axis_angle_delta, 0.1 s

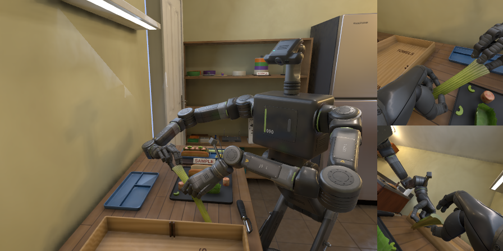R 479 -193 1002, 6 86 -50, 5 50 87, 40, tips 15 19 124, 24 74 125, 6 75 125, -10 40 66, -21 39 60. L 482 -94 933, -5 -55 -83, -100 7 2, 11, tips 17 -29 106, 17 -65 109, 6 -45 63, -10 -43 56, -22 -42 51. Base. Camera 967 535 1404, -58 -77 -26, -79 61 -2

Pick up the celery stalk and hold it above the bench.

right position: 0.0 0.0 0.0; gripper: 3.1; thumb: 0.0 0.5 0.0; index: 0.0 -0.5 0.0; middle: 0.0 -0.4 0.0; ring: 0.1 0.0 0.0; little: 0.1 0.0 0.0
left position: 0.0 0.0 0.0; gripper: 0.0; thumb: 0.0 -0.4 -0.2; index: 0.1 0.7 -0.4; middle: 0.0 0.0 0.0; ring: 0.0 0.0 0.0; little: 0.0 0.0 0.0
base: 0.0 0.0 0.0
